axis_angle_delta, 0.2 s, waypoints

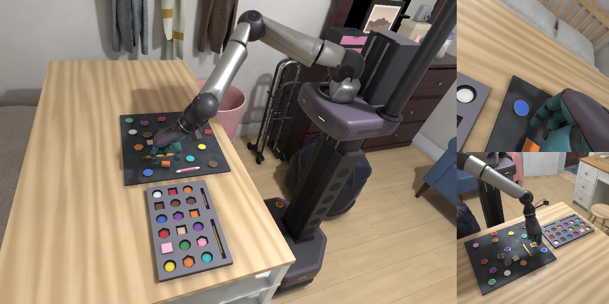R 672 16 950, 1 2 -100, 98 -20 1, 27, tips 15 17 124, 15 76 125, 6 43 74, -10 40 66, -21 39 60. Base. Camera 787 699 1591, -34 -69 -64, -93 33 14

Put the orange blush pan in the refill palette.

position: -0.4 -2.2 -0.7; rotation: -0.60 0.39 -0.70 2.1; gripper: 2.7; thumb: 0.0 -0.1 0.0; index: 0.0 0.0 0.0; middle: 0.0 0.0 0.0; ring: 0.0 0.0 0.0; little: -0.1 0.0 0.0
base: 0.0 0.0 0.0
